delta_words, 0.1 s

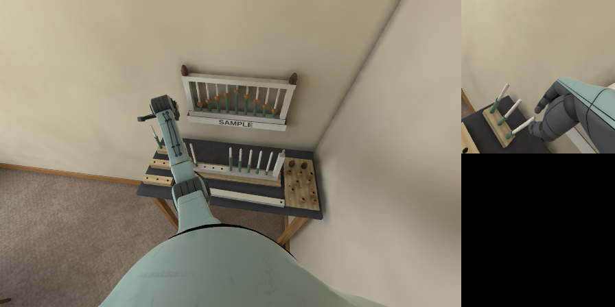R -292 665 682, -1 100 6, -21 -6 98, 10, tips 20 35 149, 21 76 151, 8 52 89, -13 48 80. Base. Head -9 53. Camera 1687, 0 79 61, 100 0 0

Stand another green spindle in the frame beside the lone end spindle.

R down 17 tipaway 0 close 6t500504500i501493500m500500500r500500500 B500500500 E500500
